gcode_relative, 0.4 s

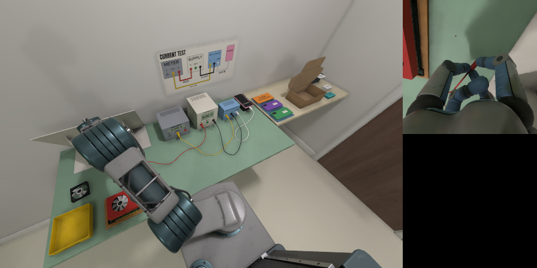R 497 309 61, -1 -4 -100, 88 -48 1, 1, tips 0 -11 157, 31 0 157, 0 9 156, 24 0 99. Base. Head -28 51. Camera 7 128 737, 55 -29 -78, -46 -89 0

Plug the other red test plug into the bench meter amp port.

G91 G1 X-32.8 Y-62.5 Z18.0 A6.4 B-4.3 C-12.8 S0.0
